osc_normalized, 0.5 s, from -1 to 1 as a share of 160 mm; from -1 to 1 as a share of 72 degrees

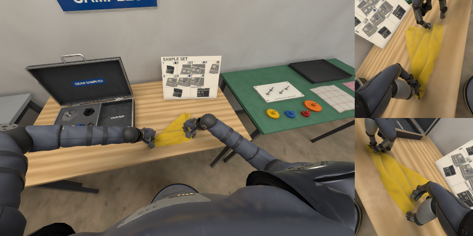R 436 -163 42, -12 -5 -99, 89 43 -13, 36, tips 15 21 124, 24 72 125, 6 73 126, -10 41 66, -21 39 60. L 443 75 18, -11 10 -99, -75 65 15, 0, tips 13 -40 125, 25 -47 125, 6 -52 125, -10 -43 56, -22 -42 51. Base. Head -13 54. Camera 121 -16 682, 57 -13 -81, -22 -98 0

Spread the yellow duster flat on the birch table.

[-0.022, 0.034, 0.012, 0.025, -0.020, 0.202, 0.24, 0.000, 0.000, 0.000, 0.000, 0.000, 0.000, 0.000, 0.000, 0.000, 0.000, 0.000, 0.000, 0.000, 0.000, 0.000, 0.000, 0.000, 0.000, 0.000, 0.000, 0.000, 1.00, 0.000, 0.000, 0.000, 0.000, 0.000, 0.000, 0.000, 0.000, 0.000, 0.000, 0.000, 0.000, 0.000, 0.000, 0.000, 0.000, 0.000, 0.000, 0.000, 0.000]
